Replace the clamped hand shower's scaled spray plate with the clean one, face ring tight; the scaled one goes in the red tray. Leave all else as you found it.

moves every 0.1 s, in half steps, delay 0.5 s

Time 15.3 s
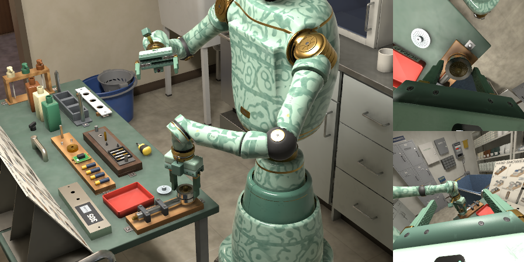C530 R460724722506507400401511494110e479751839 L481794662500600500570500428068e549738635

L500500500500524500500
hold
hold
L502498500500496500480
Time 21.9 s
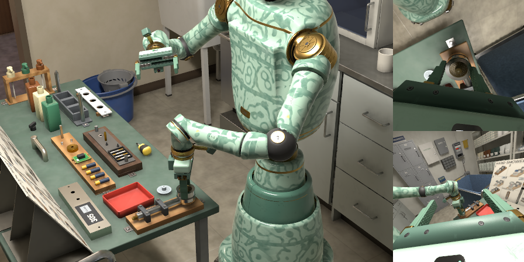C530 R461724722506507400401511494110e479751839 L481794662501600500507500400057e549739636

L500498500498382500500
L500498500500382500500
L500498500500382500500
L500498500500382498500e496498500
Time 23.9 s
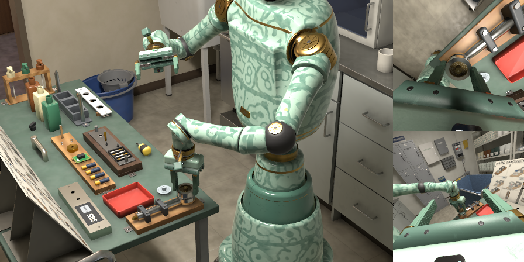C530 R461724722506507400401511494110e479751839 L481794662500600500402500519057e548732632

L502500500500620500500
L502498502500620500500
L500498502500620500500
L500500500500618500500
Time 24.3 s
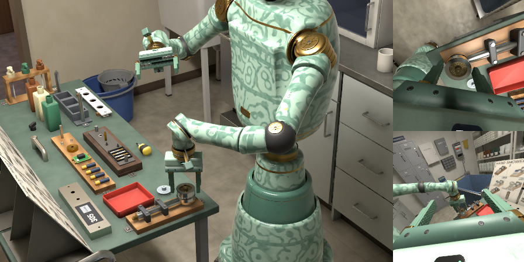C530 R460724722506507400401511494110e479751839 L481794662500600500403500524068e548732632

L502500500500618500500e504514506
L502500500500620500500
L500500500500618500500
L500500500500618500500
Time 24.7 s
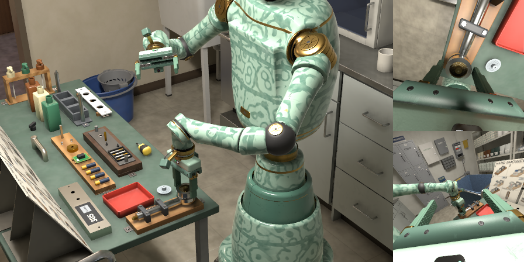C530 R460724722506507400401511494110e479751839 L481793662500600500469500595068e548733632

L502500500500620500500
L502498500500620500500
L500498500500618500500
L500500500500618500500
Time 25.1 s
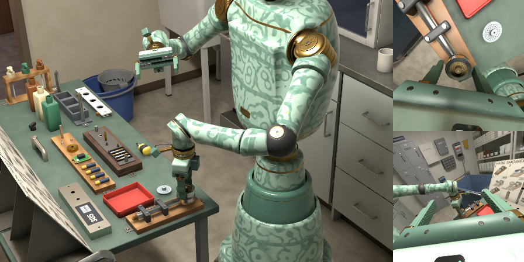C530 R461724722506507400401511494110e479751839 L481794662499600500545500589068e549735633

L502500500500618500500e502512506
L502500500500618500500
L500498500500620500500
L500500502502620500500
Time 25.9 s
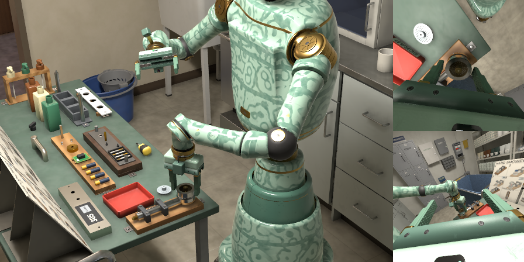C530 R461724722506507400401511494110e479751839 L481793662500600500570500428068e549738635

hold
hold
hold
L502500500500496500480
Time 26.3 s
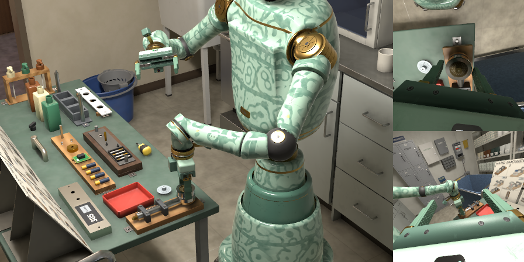C530 R460724722506507400401511494110e479751839 L481794662501600500500500400068e549739636

L502500500500486500500
L500498500500446500500
L500498500500404500500e502500500
L500498500500386500500
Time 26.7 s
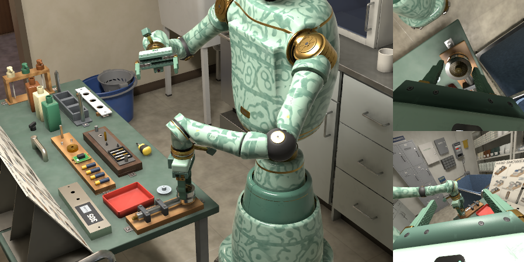C530 R460724722506507400401511494110e479751839 L481794662501600500479500402068e549739636

L500498500498382500500
L500498500498382500500
L500498500498382500500
L500498500498382500500
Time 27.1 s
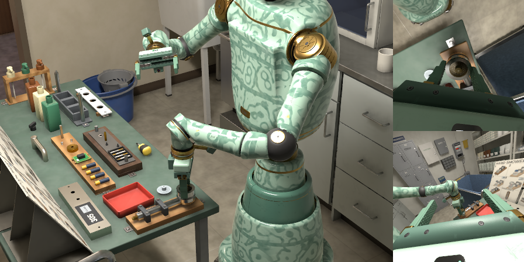C530 R460724722506507400401511494110e479751839 L481794662501600500508500400057e549739636

L500498500498380500500
L500498500498382500500
L500498500498382500500e496498498
L500498500500382500500
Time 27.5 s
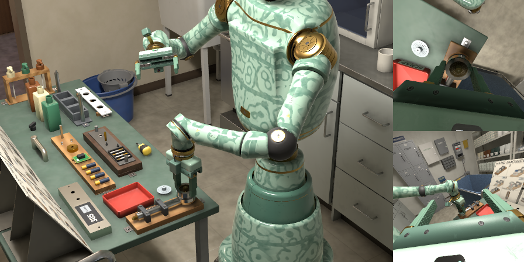C530 R461724722506507400401511494110e479751839 L481793662500600501582500442057e549738635

L500498500500382500500
L498498500500382500500
L498498500500382500500
L498498500500382500500
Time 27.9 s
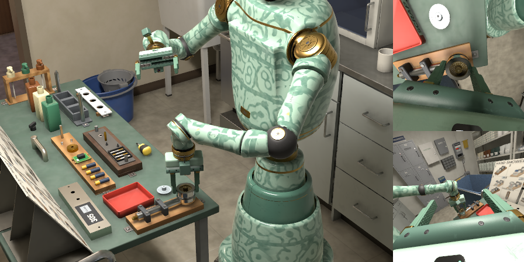C530 R461724722506507400401511494110e479751839 L481793662499600500592501538057e549736634

L498498500500380500500
L498498500500380500500
L498496500498382500500e498496500
L498496500498382500500
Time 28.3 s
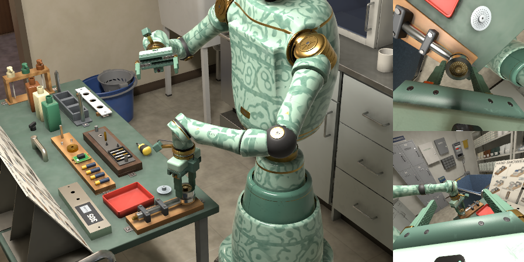C530 R461724722506507400401511494110e479751839 L481793662500600500529500596057e549734633

L498494500498382500500
L498492500498382500500
L498492500498390500500
L500496500500430500500
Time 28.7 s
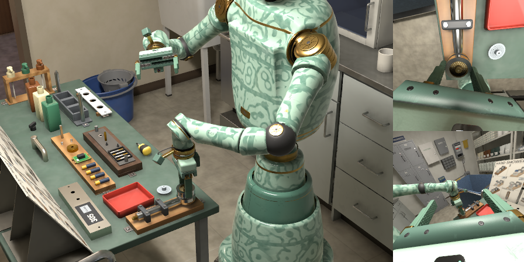C530 R461724722506507400401511494110e479751839 L481793662500600500453500588057e548733632

hold
L502500500500496500500
hold
hold
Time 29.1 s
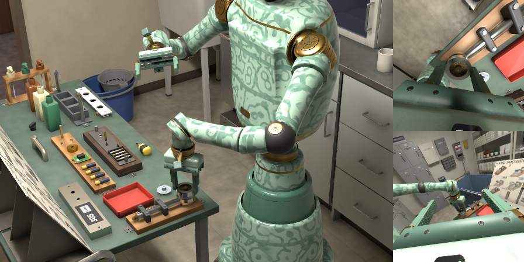C530 R460724722506507400401511494110e479751839 L481792662500600500401500510057e547731632

R503518482504498502500 L500478500
R507538460510498503500 L502458498498502500500
R510554444514496503500 L511450487492508499500
R510562439516496505500 L522452473482516501500
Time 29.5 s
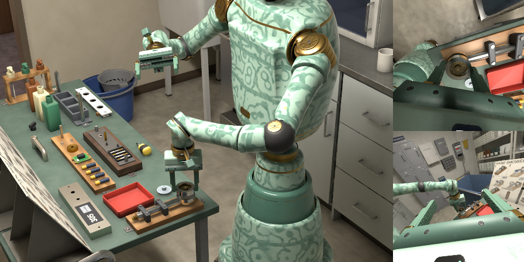C530 R460724722506507400401511494110e479751839 L481792662500600500400500499057e547730631

R512568433518496507500 L535464456470526500500
R517570429520496507500 L544478441458536497500
R519572427520494505500 L548486433454542493500
R519572429520494505500 L550488433453542489500
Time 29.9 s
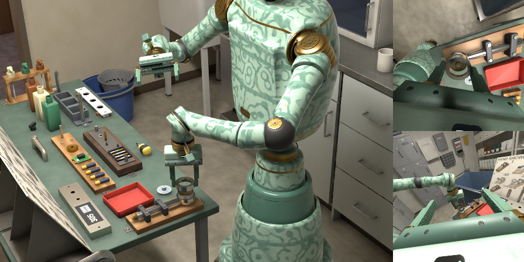C530 R462731714508513401401509493110e477753833 L482785661500600497400500502057e547726629

R521572429520496505500 L552486433451540485500
R525570429520496505500 L552486435451538483500
R527570430520496505500 L550484435451536479500e533500490
R529570430520496505471 L548484437451534477500
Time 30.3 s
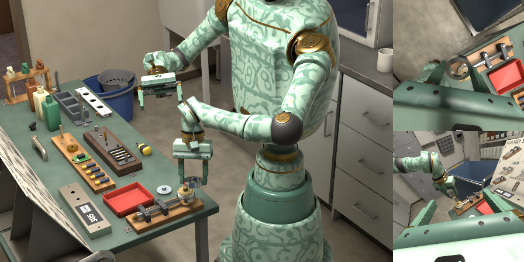C530 R466748697512528405401505489110e474756819 L492779647496594466405507529057e553721625

R530570432520496507500 L544486445456532473500
R530566434518496507460 L537488454462530472500
R528558442516496505500 L530490464471522478500
R525550450514496503488 L522492475479512487500
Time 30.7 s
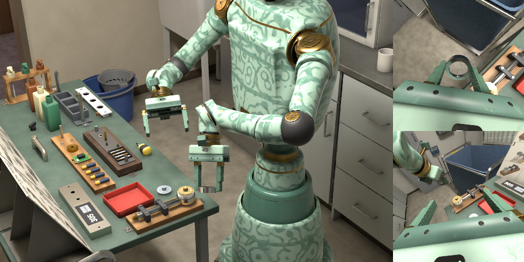C530 R470762683514540409401503486110e473758803 L501777635494580440416528547057e560720622

R521540461512498503500 L513494487488506493500
R514528473508498503500 L504496494494502498500
R509514487 L502498498
R504506494
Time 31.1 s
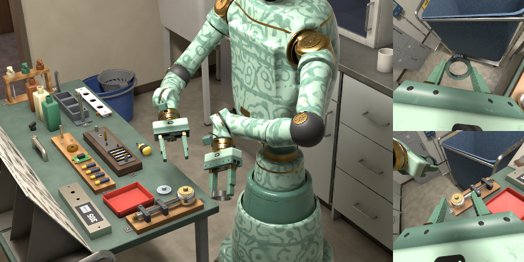C530 R477777667515553416402501482045e475758787 L510774624491560421435557551057e566720621

R502502500
R502500502500500500497
R500500502502500500497
R500498500500500500497
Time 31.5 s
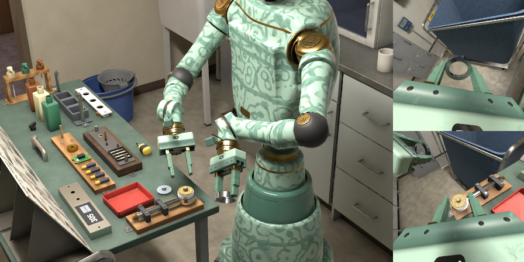C530 R480782662516557419402500481044e477757779 L510774622491557418437560549057e567720621

hold
hold
hold
hold
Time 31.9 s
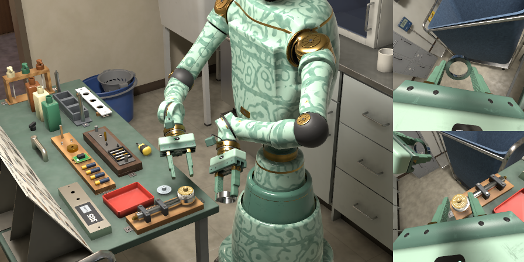C530 R480783662516557420402500481041e477757779 L511774622491557418437560549057e567720621

hold
R505512490502500500494
R509524481502500502489
R511528479
R509526483500502500500
R507520490
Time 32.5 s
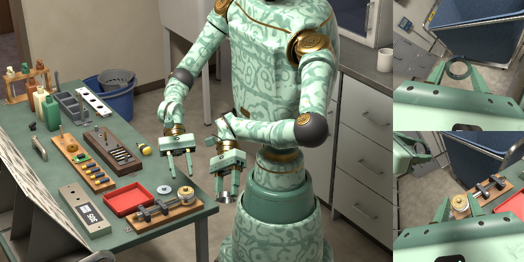C530 R480783662516557419402500481041e477757779 L511774622491557418437560549057e567720621

R502516498
R500510500
hold
hold
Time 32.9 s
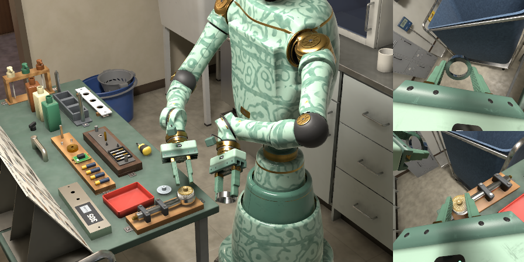C530 R482788658515558420402500481030e480758775 L511774622491557418437560549057e567720621

R500500502500500500470
hold
hold
hold
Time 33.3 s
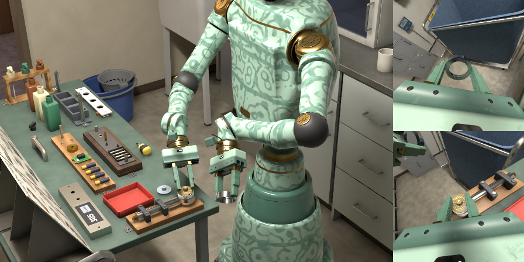C530 R482791657515558420402500482030e482758774 L511774622491557418437560549057e567720621

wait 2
R502480500
R496460500
R472454502500506500500
R446462505500512500500e484488503
R419474507500516500500e484488503
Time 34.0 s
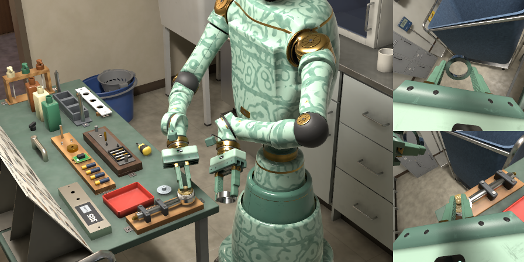C530 R482791657515558420402500482013e482758774 L511774622491557418437560549057e567720621

R403486510500520500500
R397496511500522500500
R395502513500522502500
R397514517500522502500
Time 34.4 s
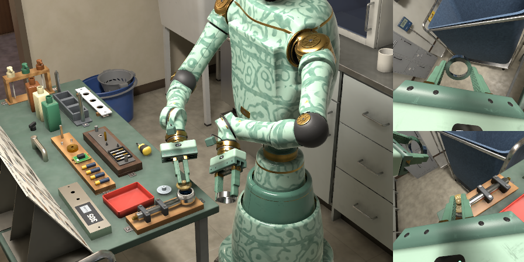C530 R476783658511558419401500486013e478756775 L511773622491557418437560549057e567720621

R405528520500522500500
R421542519500518500500
R439548514500514502500
R461548510500510502500
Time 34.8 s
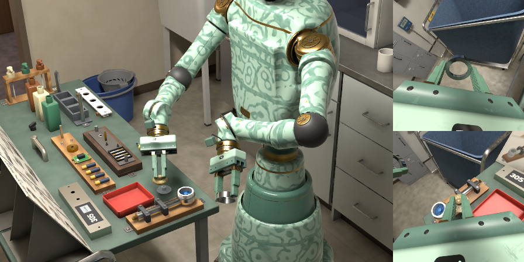C530 R457781660501558418400500499013e474753775 L511774622491557418437560549057e567720621

R482542505
R494526502500502500500
hold
hold
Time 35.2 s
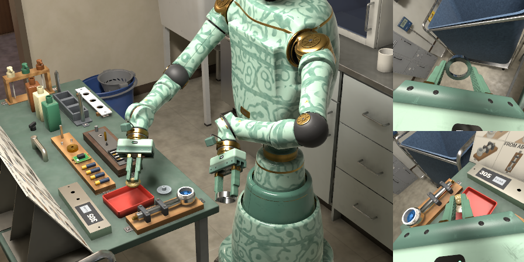C530 R438788663489558419401500513013e474751774 L511774622491557418437560549057e567720621

hold
hold
hold
R502498500
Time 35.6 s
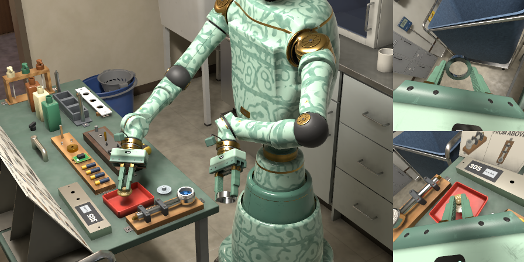C530 R434795664486558419401500517013e475752772 L511774622491557418437560549057e567720621

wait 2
R507508488
R511518479
R507526482498500500500
R502530494
R500526502
R500518502
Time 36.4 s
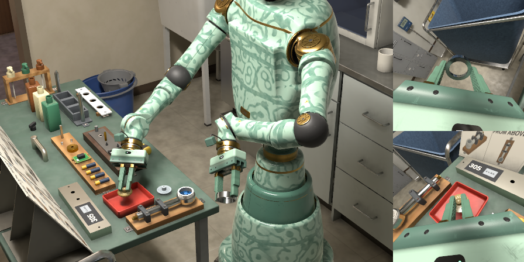C530 R434795664486558420401500517013e475752771 L511773622491557418437560549057e567720621

R502510500
R502504500500500500519
hold
hold
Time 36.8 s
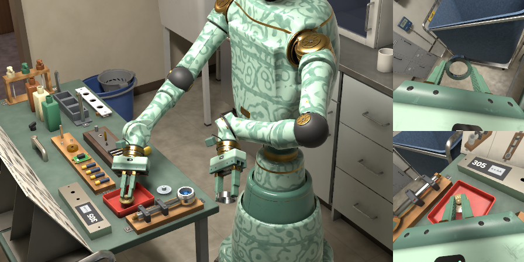C530 R435802661487557419401500516013e478751766 L510774622491557418437560549057e567720621

hold
hold
hold
R500478500
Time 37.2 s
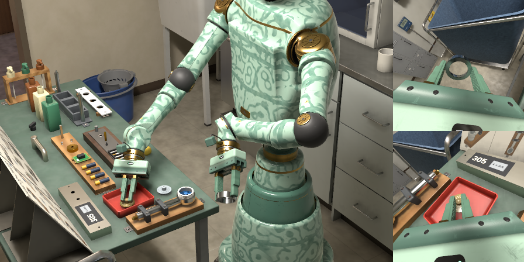C530 R435803661487557419401500516032e478751766 L511773622491557418437560549057e567720621

R504458504
R525456520502494500500
R552470539502490500500
R571486557500486500500e505542584
R582498563500484500504
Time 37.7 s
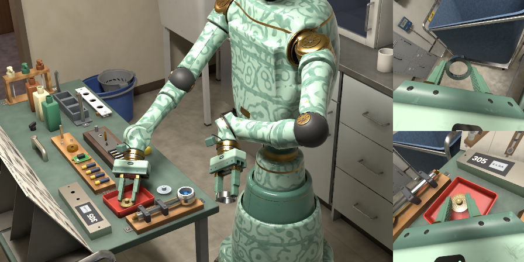C530 R435802661487557419401500516032e478751767 L511774622491557418437560549057e567720621

R578502561500484500500
R567504554500486500505
R551504541500488500500
R538502528500492498500
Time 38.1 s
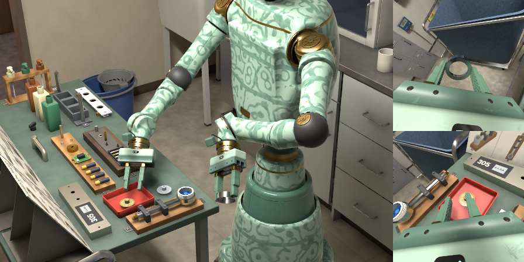C530 R445795668491558419401500510032e476757781 L511774622491557418437560549057e567720621

R521502517
R507500508498498500500
R504500502
R502500500500498500500
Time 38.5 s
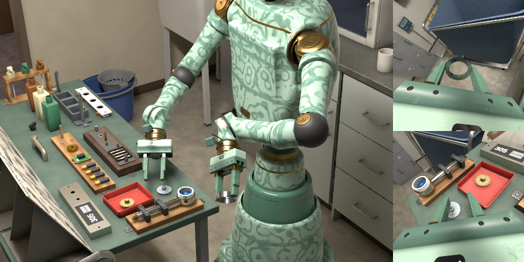C530 R460796681499558419400499500041e479762796 L511773622491557418437560549057e567720621

hold
hold
R505510492500500500493
R509522483500500500489
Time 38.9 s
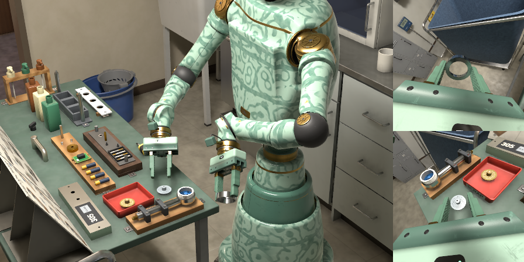C530 R462796682501557418400500499041e479763798 L511773622491557418437560549057e567720621

R511528481
R509526485
R505520492
R502514498
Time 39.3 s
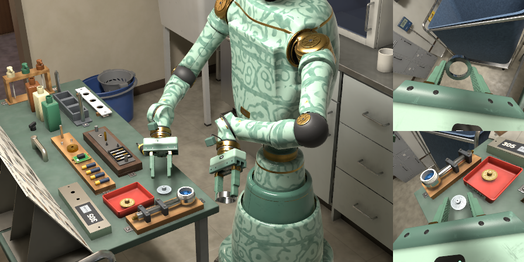C530 R462797682501558418400500499036e479763798 L511773622491557418437560549057e567720621

R500510502
hold
hold
R500498500500502498470
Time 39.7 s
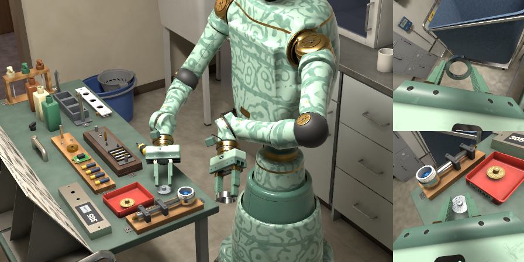C530 R464803678501558418400500498030e482764794 L511773622491557418437560549057e567720621

hold
R502498500500500500500
hold
hold
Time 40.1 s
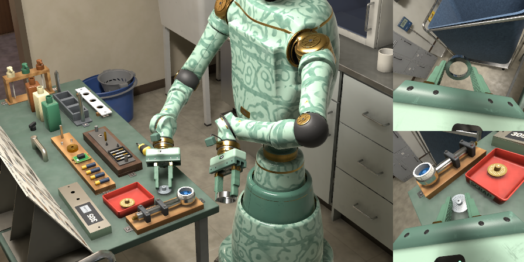C530 R464804678501558418400500498030e482764794 L511774622491557418437560549057e567720621

hold
R500484500
R502466500
R510452495500496500500
R521448485500492500500
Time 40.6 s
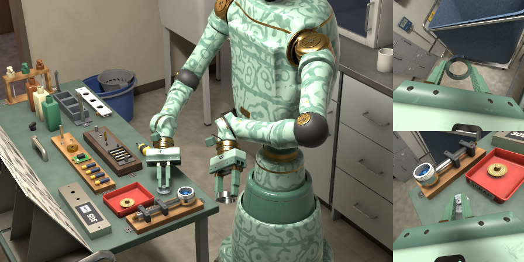C530 R464804678501558418400500499014e482764793 L511774622491557418437560549057e567720621

R540450472500488500500
R552456463500484500500
R552462465500484500500
R546468471498486500500
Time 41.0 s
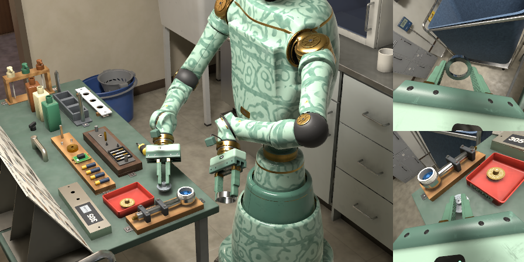C530 R465798678502558418400500498014e480763794 L511773622491557418437560549057e567720621

R535476480498488500500
R527482486500492500500
R514490493
R506496496500498500500
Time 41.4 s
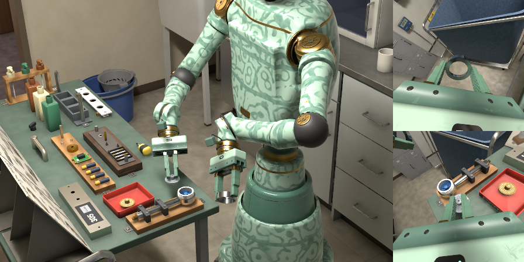C530 R475788670511558419401500487014e478761788 L511774622491557418437560549057e567720621

R502498500
hold
hold
hold
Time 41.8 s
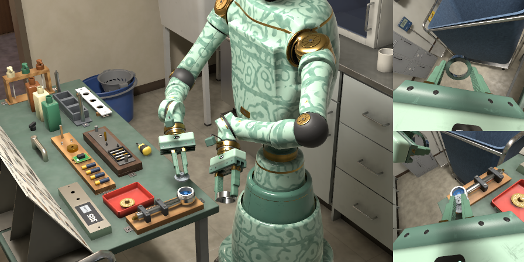C530 R480785668515558420402500482014e478759785 L511774622491557418437560549057e567720621

R505502478
R509506458
R509506454
R508508464
R505512478
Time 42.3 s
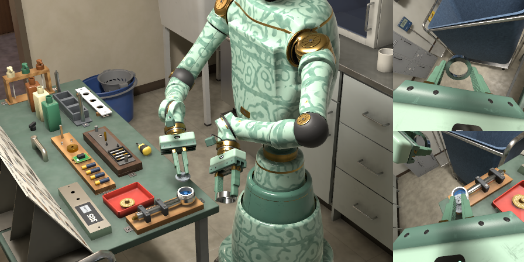C530 R480785668515558420402500481014e478759785 L511774622491557418437560549057e567720621

R503514488
R500514496
R502512500
R502510502
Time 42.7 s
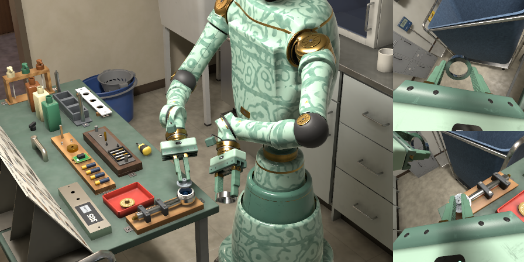C530 R482786659515558420402500481014e480758776 L511774622491557418437560549057e567720621

R500508500
R500506500
hold
hold
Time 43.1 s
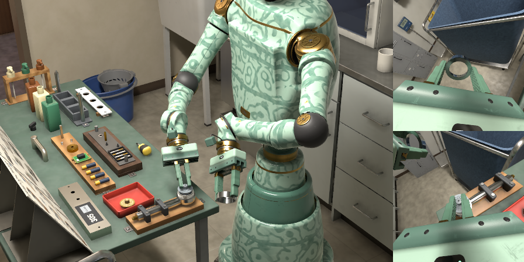C530 R482789657515558420402500481014e481758774 L511774622491557418437560549057e567720621

R500500502500500498521 L493504514510492503500
R500496504 L482508525518482507500
R497478516 L474508534525476510500
R494460534500500502500 L471508540529472512500
